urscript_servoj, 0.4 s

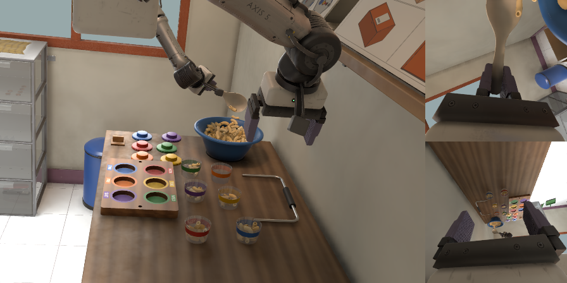R joints 46 113 -70 123 113 -60 -84, 255 -506 472, 2 31 -95, -100 7 0, 94. L joints 30 67 -87 98 -22 -77 21, 408 541 229, 66 67 -35, -51 4 -86, 18. Torso joints 630. Base. Camera -78 -1245 775, 26 88 -39, 96 -23 13
servoj([0.8033, 1.9807, -1.2204, 2.1452, 1.9688, -1.0512, -1.4594]) # right
rq_move(0) # right
servoj([0.5266, 1.1626, -1.5158, 1.7043, -0.3913, -1.3502, 0.3661]) # left
rq_move(206) # left
set_torso([0.630])
set_base([0.000, 0.000, 0.0000])

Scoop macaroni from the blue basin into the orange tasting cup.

servoj([0.5084, 1.1293, -1.5185, 1.6617, -0.4080, -1.3482, 0.3875]) # left
rq_move(255) # left
